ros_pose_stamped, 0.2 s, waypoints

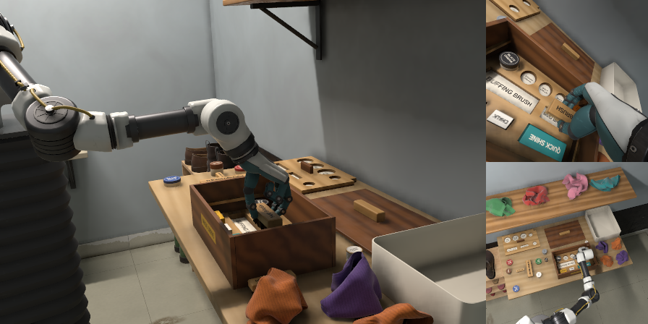R 440 -620 101, -12 1 -99, 97 -22 -12, 28, tips 15 25 124, 24 68 125, 7 68 126, -10 43 56, -22 42 51. Base. Camera -71 -1401 476, 49 83 -27, 85 -52 -6
pose: {position: {x: 0.4403, y: -0.6201, z: 0.1008}, orientation: {x: -0.778, y: -0.625, z: 0.045, w: 0.040}}
gripper: {position: 0.0276}
thumb: {thumb_x: 0.0151, thumb_y: 0.0251, thumb_z: 0.1241}
index: {index_x: 0.0236, index_y: 0.0677, index_z: 0.1253}
middle: {middle_x: 0.0066, middle_y: 0.0678, middle_z: 0.1258}
ring: {ring_x: -0.0101, ring_y: 0.0430, ring_z: 0.0556}
little: {little_x: -0.0219, little_y: 0.0417, little_z: 0.0507}
base: {forward: 0.0000, left: 0.0000, turn_left: 0.000}

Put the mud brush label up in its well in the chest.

pose: {position: {x: 0.4370, y: -0.6278, z: 0.0694}, orientation: {x: -0.779, y: -0.625, z: 0.047, w: 0.038}}
gripper: {position: 0.0131}
thumb: {thumb_x: 0.0159, thumb_y: 0.0383, thumb_z: 0.1210}
index: {index_x: 0.0228, index_y: 0.0610, index_z: 0.1241}
middle: {middle_x: 0.0063, middle_y: 0.0599, middle_z: 0.1233}
ring: {ring_x: -0.0103, ring_y: 0.0424, ring_z: 0.0557}
little: {little_x: -0.0215, little_y: 0.0417, little_z: 0.0506}
base: {forward: 0.0001, left: -0.0001, turn_left: 0.000}
